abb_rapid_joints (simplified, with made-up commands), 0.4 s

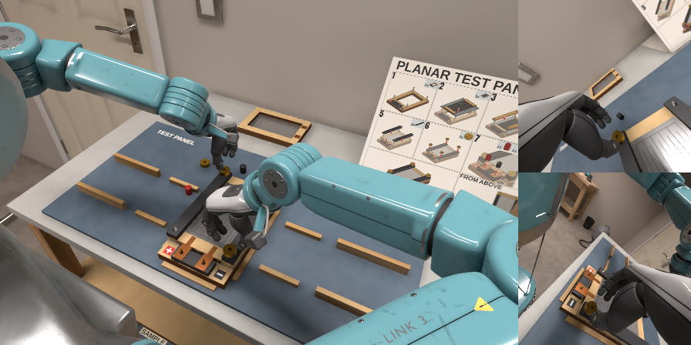R joints 115 47 -110 125 101 -41 -11, 391 -83 102, 0 -1 -100, 12 99 -1, 32, tips 15 24 124, 24 70 125, 6 70 125. L joints 110 16 -106 94 62 -76 93, 573 43 102, 0 0 -100, -99 -16 0, 32, tips 15 -23 125, 23 -71 125, 6 -71 125. Torso joints 267. Base. Camera 64 -313 614, 66 35 -67, 47 -88 0
T_ROB_R: MoveAbsJ [115.0,47.0,-110.2,124.6,101.2,-40.9,-11.3], v10, fine, tool0;
T_ROB_R: g_MoveTo 31.7;
T_ROB_R: Set_thumb [15.0,23.7,124.0];
T_ROB_R: Set_index [23.8,70.3,125.1];
T_ROB_R: Set_middle [6.0,70.4,125.0];
T_ROB_L: MoveAbsJ [110.2,15.9,-105.6,93.7,62.0,-76.4,93.3], v10, fine, tool0;
T_ROB_L: g_MoveTo 32.4;
T_ROB_L: Set_thumb [15.2,-23.3,124.6];
T_ROB_L: Set_index [23.5,-70.6,125.3];
T_ROB_L: Set_middle [6.5,-70.7,125.3];
Set_torso [267.4];
Set_base [0.0,0.0,0.0];

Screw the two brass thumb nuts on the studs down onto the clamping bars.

T_ROB_R: MoveAbsJ [118.5,46.0,-113.1,135.9,65.3,-46.3,48.7], v150, fine, tool0;
T_ROB_R: g_MoveTo 31.9;
T_ROB_R: Set_thumb [15.1,23.7,124.0];
T_ROB_R: Set_index [23.8,70.4,125.1];
T_ROB_R: Set_middle [6.0,70.9,124.6];
T_ROB_L: MoveAbsJ [108.7,4.7,-104.8,79.8,68.2,-94.4,115.7], v150, fine, tool0;
T_ROB_L: g_MoveTo 32.3;
T_ROB_L: Set_thumb [14.5,-22.6,124.7];
T_ROB_L: Set_index [23.5,-70.7,125.3];
T_ROB_L: Set_middle [6.8,-70.8,125.5];
